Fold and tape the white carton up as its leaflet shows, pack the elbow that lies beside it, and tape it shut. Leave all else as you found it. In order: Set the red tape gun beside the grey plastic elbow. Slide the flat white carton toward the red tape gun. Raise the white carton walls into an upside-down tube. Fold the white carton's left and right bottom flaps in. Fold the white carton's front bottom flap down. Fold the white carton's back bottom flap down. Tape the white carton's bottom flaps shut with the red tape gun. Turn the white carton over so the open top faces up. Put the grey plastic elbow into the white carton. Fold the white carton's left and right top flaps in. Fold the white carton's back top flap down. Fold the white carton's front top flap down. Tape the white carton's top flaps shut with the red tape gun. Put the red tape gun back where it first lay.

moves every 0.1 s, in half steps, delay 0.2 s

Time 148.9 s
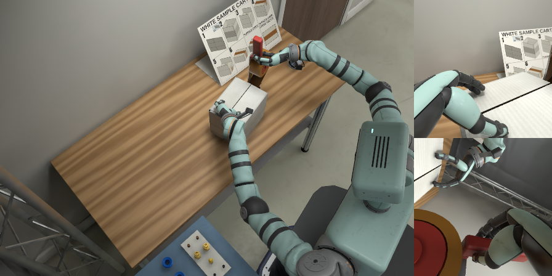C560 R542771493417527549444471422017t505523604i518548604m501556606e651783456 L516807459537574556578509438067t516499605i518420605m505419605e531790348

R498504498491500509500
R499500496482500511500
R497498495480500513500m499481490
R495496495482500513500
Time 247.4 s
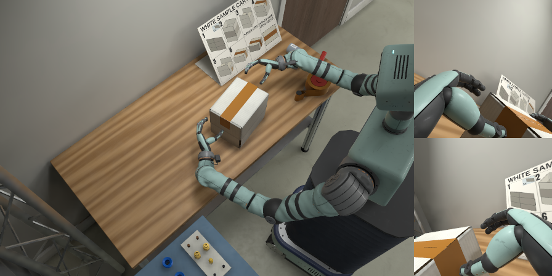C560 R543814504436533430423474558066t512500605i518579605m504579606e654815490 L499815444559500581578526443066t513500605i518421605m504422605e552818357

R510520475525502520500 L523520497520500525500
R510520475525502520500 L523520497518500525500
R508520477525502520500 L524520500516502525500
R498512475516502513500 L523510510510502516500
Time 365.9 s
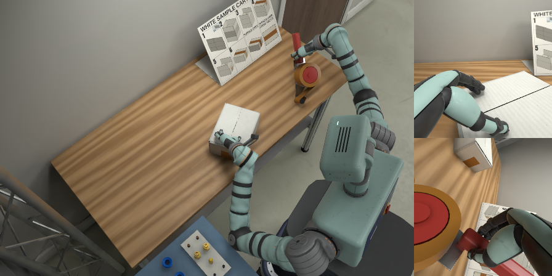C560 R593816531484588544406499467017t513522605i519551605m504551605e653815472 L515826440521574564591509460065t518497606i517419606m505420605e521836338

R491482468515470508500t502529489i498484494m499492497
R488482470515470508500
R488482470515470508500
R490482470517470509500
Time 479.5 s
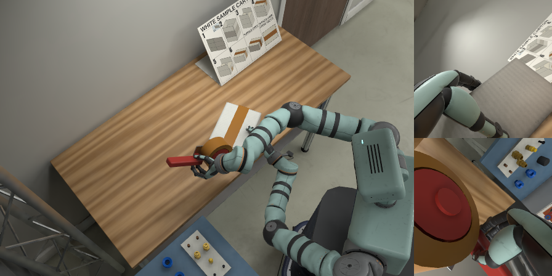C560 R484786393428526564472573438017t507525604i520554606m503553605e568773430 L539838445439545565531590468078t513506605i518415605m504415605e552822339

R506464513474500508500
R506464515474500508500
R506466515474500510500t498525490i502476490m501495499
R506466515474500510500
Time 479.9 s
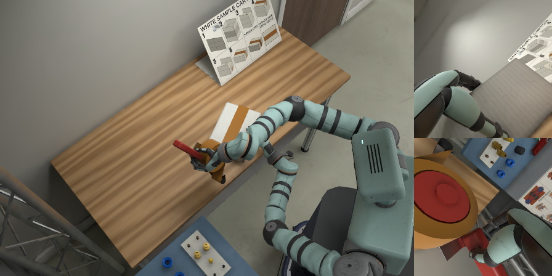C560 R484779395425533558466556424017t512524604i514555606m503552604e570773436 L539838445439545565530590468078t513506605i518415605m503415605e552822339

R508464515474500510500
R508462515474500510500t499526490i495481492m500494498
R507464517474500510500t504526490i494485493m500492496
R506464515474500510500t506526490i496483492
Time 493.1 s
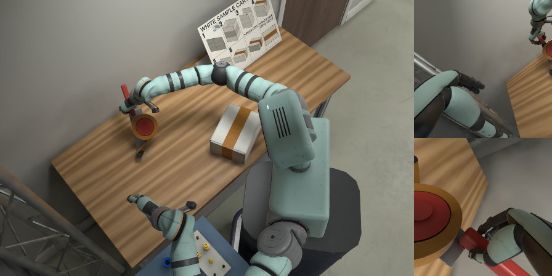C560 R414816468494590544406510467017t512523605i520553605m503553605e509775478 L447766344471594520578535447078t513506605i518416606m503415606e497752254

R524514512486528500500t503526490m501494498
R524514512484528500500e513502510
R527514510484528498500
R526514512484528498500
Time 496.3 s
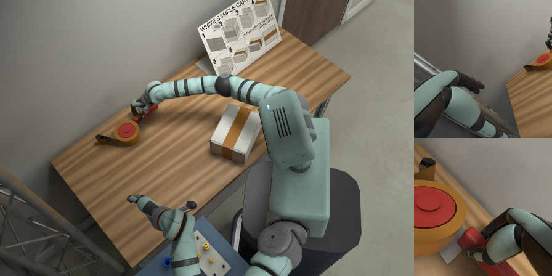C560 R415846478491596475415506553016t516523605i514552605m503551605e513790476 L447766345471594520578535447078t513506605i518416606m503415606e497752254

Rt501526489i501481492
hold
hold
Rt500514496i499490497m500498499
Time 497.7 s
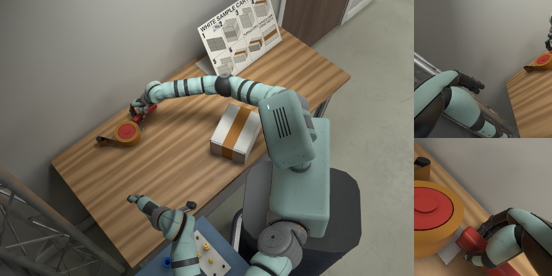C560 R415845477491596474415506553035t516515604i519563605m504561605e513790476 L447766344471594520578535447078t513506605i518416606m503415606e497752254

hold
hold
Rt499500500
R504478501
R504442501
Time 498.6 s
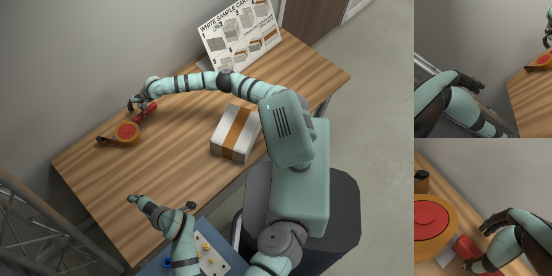C560 R415836477491596475415506553052t513507604i518572606m504571606e514786479 L447766345471594520578535447078t513506605i518416606m503415606e497752254

R543428456521496511500t500485499i500514499m500516499
R551430447520496513500t500487499i500511499m500513500
R554432442522494514500i500507499m500507500
R554434442522494512500
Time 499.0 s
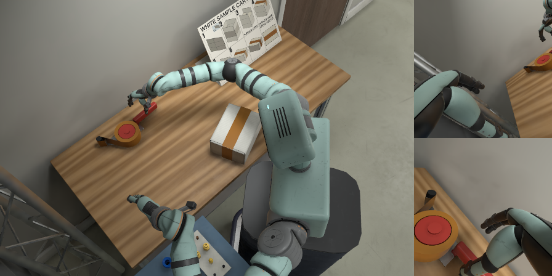C560 R421819471486598484414496552073t513497604i518582606m504582606e520780487 L447766345471594520578535447078t513506605i518416606m503415606e497752254

R554434442522496512500
R554434442522496512500
R554434440522494512500
R554434442522494512500
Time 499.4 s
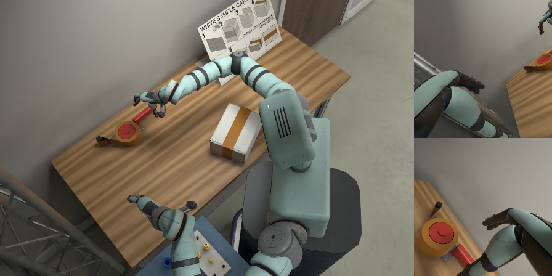C560 R432804459475597501414478546081t513489603i518588605m504589606e525776492 L447766344471594520578535447078t513506605i518416606m503415606e497752254

R543448456517496509500
R521474479
R505494495502500500500
hold
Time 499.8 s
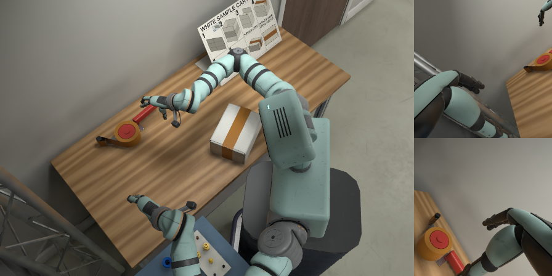C560 R443791448466593514416463539081t512489603i518588605m504589606e523772492 L447766344471594520578535447078t513506605i518416606m503415606e497752254

hold
hold
hold
hold
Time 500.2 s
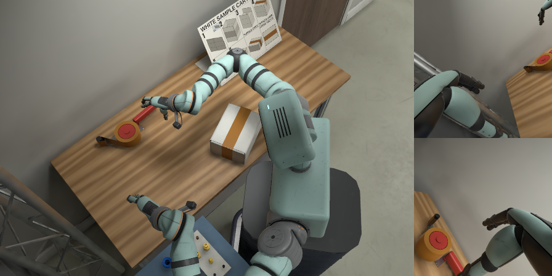C560 R443791448466593515416462538081t512489603i518588605m504589606e523772491 L447766345472594520578535447078t513506605i518416606m503415606e497752254

hold
hold
hold
hold
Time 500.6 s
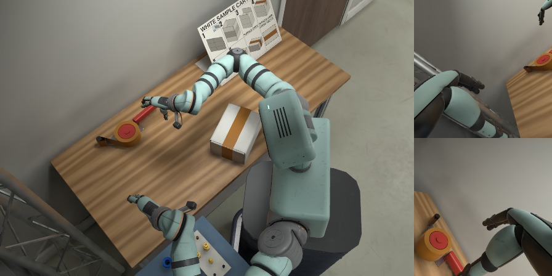C560 R443791447466593515416462538081t512489603i518588605m504589606e523772491 L447766344471594520578535447078t513506605i518416606m503415606e497752254

hold
hold
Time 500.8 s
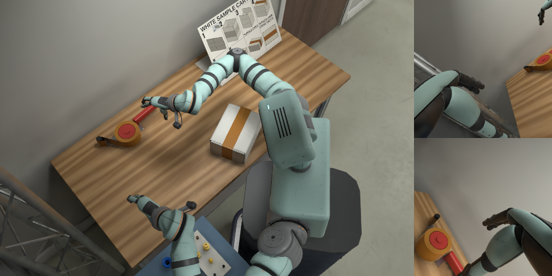C560 R443791447466593515416462538081t512489603i518588605m504589606e523772491 L447766344471594520578535447078t513506605i518416606m503415606e497752254

hold
hold
hold
hold
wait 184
done
